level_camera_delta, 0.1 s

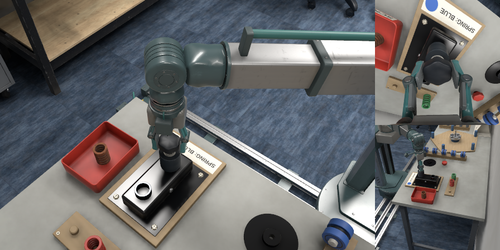R -39 639 457, 0 100 0, 99 0 -14, 47. Camera 782, 0 78 62, 100 0 0

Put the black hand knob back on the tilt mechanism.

R500502500500567499489
